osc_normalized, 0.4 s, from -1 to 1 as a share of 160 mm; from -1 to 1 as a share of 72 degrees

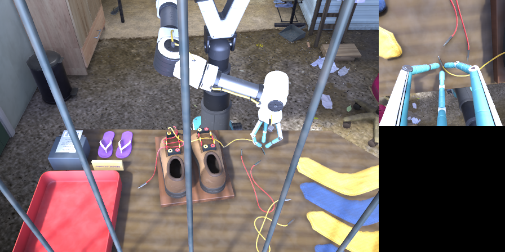R 489 82 840, 0 0 -100, -74 -68 0, 16, tips 0 -14 199, 13 7 199, -12 7 199. Base. Camera 1298 -305 1835, -69 8 -72, 14 99 -2

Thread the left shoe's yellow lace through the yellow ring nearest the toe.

[0.004, 0.010, -0.081, 0.001, 0.001, -0.062, 0.82, 0.000, 0.000, 0.000, 0.000, 0.000, 0.000, 0.000, 0.000, 0.000, 0.000, 0.000, 0.000]
